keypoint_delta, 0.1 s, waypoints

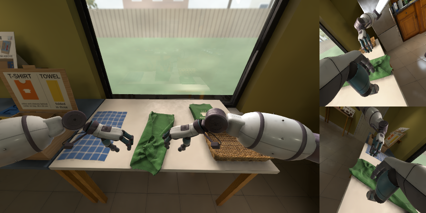R 76 492 337, -16 99 4, -96 -16 23, 44, tips 21 26 153, 30 90 154, 6 90 155. L -195 499 336, 24 97 2, -96 24 -12, 44, tips 21 -26 153, 30 -90 155, 6 -90 155. Base. Head 0 35. Camera 581, 0 57 82, 100 0 0

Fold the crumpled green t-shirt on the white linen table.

R474524456453501508450472497t500498500i500502500m500502500 L539520478492501500502502490t500502500i500498500m500498500 B499501500 E497500
